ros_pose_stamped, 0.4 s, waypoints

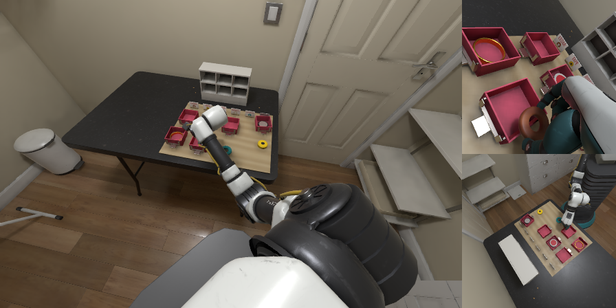R 556 -332 814, -1 0 -100, 95 -32 -1, 31, tips 15 14 124, 15 76 125, 6 45 62, -10 43 56, -22 42 50. Base. Head -40 49. Camera 87 -54 1387, 44 -42 -79, -64 -77 5
pose: {position: {x: 0.5560, y: -0.3315, z: 0.8139}, orientation: {x: -0.812, y: -0.584, z: 0.002, w: 0.002}}
gripper: {position: 0.0314}
thumb: {thumb_x: 0.0152, thumb_y: 0.0142, thumb_z: 0.1242}
index: {index_x: 0.0148, index_y: 0.0760, index_z: 0.1254}
middle: {middle_x: 0.0064, middle_y: 0.0452, middle_z: 0.0625}
ring: {ring_x: -0.0099, ring_y: 0.0429, ring_z: 0.0555}
little: {little_x: -0.0218, little_y: 0.0417, little_z: 0.0505}
base: {forward: 0.0000, left: 0.0000, turn_left: 0.000}
head: {pan: -0.698, tilt: 0.854}

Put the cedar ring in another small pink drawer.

pose: {position: {x: 0.5911, y: -0.3092, z: 0.8163}, orientation: {x: -0.762, y: -0.648, z: 0.000, w: 0.003}}
gripper: {position: 0.0162}
thumb: {thumb_x: 0.0161, thumb_y: 0.0267, thumb_z: 0.1232}
index: {index_x: 0.0159, index_y: 0.0642, index_z: 0.1235}
middle: {middle_x: 0.0064, middle_y: 0.0444, middle_z: 0.0630}
ring: {ring_x: -0.0100, ring_y: 0.0431, ring_z: 0.0552}
little: {little_x: -0.0214, little_y: 0.0417, little_z: 0.0505}
base: {forward: 0.0001, left: 0.0001, turn_left: 0.000}
